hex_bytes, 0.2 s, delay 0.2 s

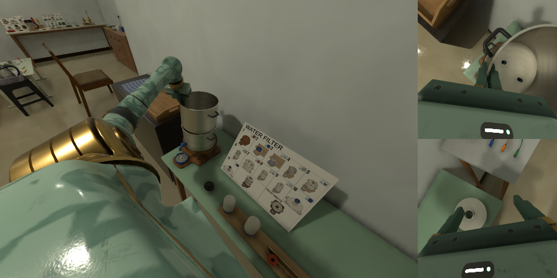R 546 482 -303, 60 80 -8, -12 -1 -99, 110. L -137 410 681, 5 95 31, 97 3 -25, 5. Base. Head 52 44. Camera 730, 0 70 71, 100 0 0

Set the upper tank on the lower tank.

8008008008008008000007D27F58227D38547E3FFF800800800800800
